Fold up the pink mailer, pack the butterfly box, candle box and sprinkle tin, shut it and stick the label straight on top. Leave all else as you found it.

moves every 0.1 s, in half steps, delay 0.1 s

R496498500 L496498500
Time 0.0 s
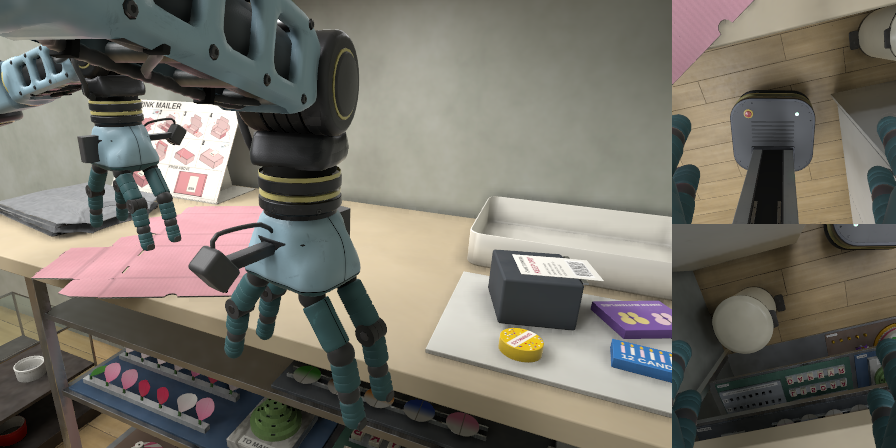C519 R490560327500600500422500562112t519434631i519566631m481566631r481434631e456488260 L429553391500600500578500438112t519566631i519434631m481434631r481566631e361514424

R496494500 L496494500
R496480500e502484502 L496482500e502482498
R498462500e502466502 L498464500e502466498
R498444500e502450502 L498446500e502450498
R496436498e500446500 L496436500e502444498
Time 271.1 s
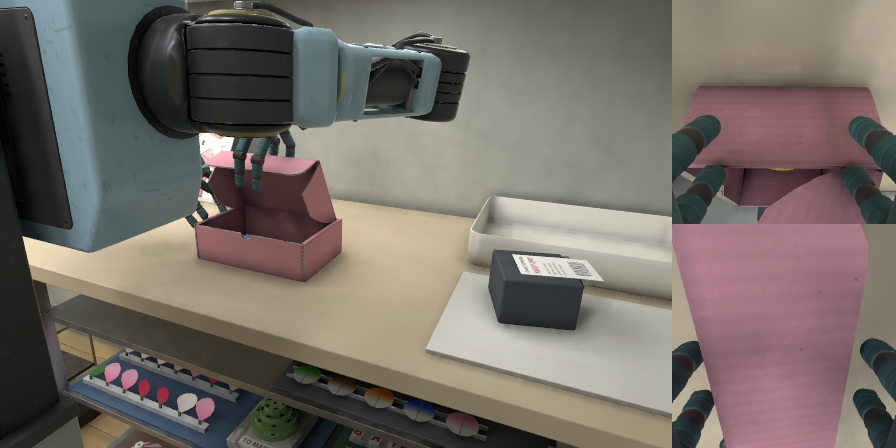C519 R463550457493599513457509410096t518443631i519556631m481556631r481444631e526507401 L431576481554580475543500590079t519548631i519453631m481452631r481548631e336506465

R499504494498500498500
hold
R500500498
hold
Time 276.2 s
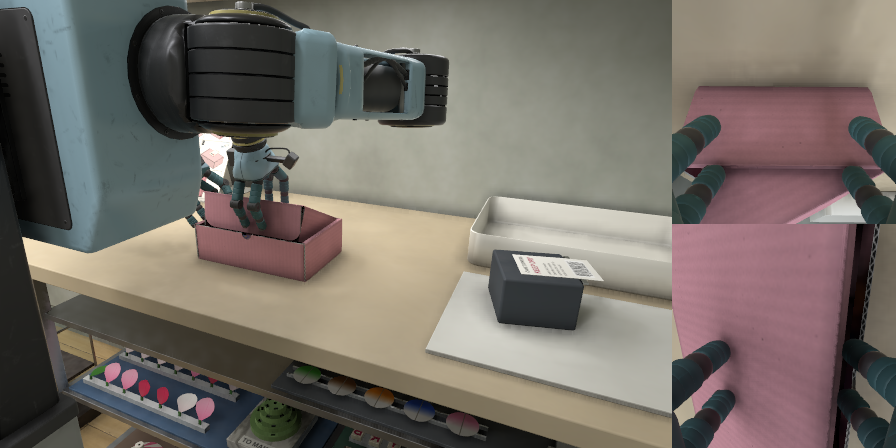C519 R463568457512596524460527413069t518459631i519544631m481544631r481458631e522510405 L431576481554580475542500591079t519548631i519453631m481452631r481548631e336506465

R500500500i500499500m500499500 L500500500500500500500m500500501r500497501
Ri500498500m500498500
Rm500497500
Ri500497500
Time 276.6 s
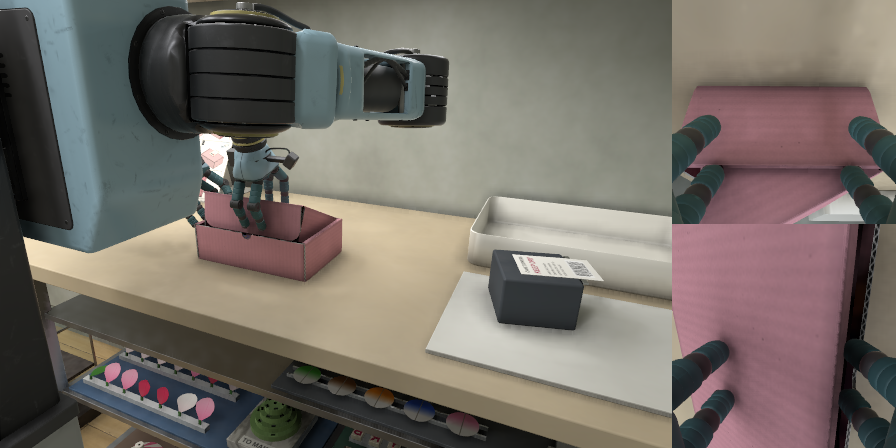C519 R463568457512596524460527413070t518458631i519544631m481545631r481458631e522510405 L431576482554580475542500591079t519548631i519453631m481451631r481547631e336506465

Ri500496500m500496500r500501500 Lm500502500
R500502498502500500500m500496500 L500502496r500499500
R500508496508500497500i500496500m500496500 L500508496500502502500
R500514496512502497500t501501500m500496500 L501512494502504504500r500499500
R500512496510502497500i500496500m500496500
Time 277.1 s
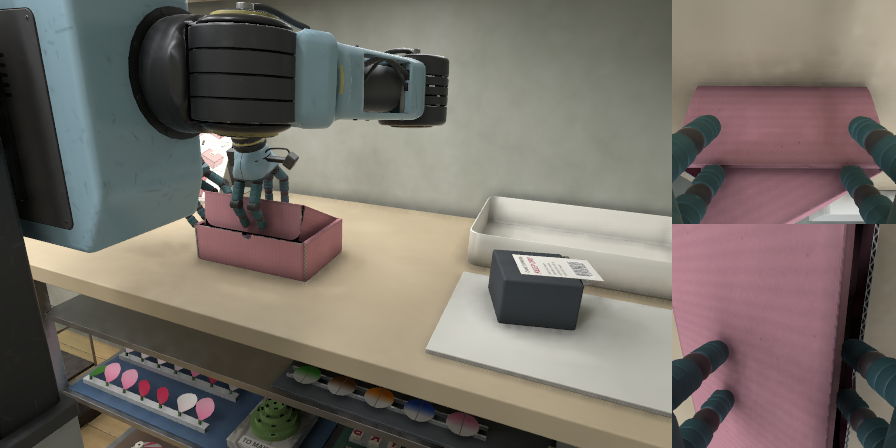C519 R463568457513596525460528413069t518458631i519543631m481543631r481458631e522510405 L431576482554580475542500591079t519548631i519453631m481451631r481547631e336506465

hold
Rt500501500r500502500
hold
hold
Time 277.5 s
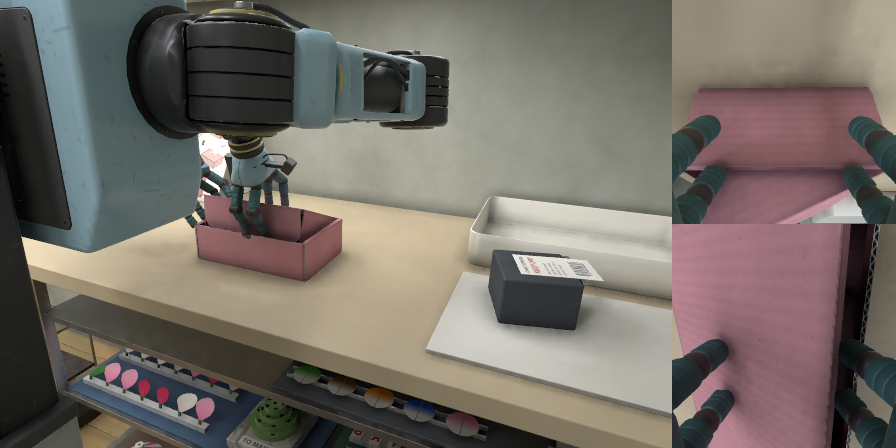C519 R463569457514595529459533415067t519458631i519541631m481542631r481458631e522511404 L430577481553581475544499590079t519548631i519453631m481452631r481549631e336506465

R502504500491498505500i500498501m500497501
R502506498483498508500
R502508496477498512500 Lr500497501
R500510496475500511500 Lm500500501
